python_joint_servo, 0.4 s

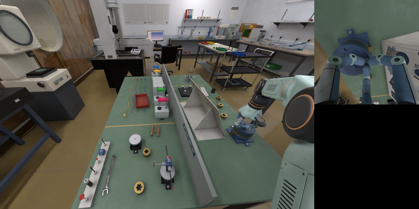R joints 33 24 79 7 68 -85, 456 -290 94, 0 0 -100, 65 76 0, 9, tips 0 -13 132, 11 6 131, -11 6 132. Torso joints 158. Base. Camera 68 207 571, 79 -3 -62, -3 -100 0
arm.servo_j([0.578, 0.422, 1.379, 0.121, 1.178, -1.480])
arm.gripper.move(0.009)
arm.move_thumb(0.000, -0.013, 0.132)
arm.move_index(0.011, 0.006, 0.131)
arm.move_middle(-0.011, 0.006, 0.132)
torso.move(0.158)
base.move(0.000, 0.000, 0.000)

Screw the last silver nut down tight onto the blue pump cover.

arm.servo_j([0.578, 0.424, 1.385, 0.121, 1.170, -1.481])
arm.gripper.move(0.000)
arm.move_thumb(0.000, -0.011, 0.130)
arm.move_index(0.007, 0.004, 0.129)
arm.move_middle(-0.008, 0.004, 0.129)
